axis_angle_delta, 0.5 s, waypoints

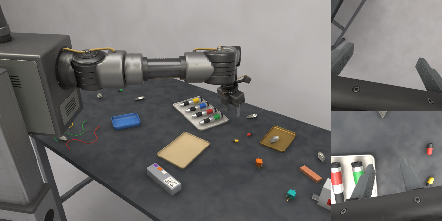R 433 -701 76, 20 -17 -97, -66 -75 0, 43. L 468 426 241, 0 0 -100, 0 100 0, 110. Base. Camera -710 -643 796, 83 17 -54, 19 -98 -2

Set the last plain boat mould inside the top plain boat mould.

right position: 5.7 14.8 -0.1; rotation: 0.04 0.00 -1.00 5.4; gripper: 4.6
left position: 0.0 0.0 0.0
base: 0.0 0.0 0.0
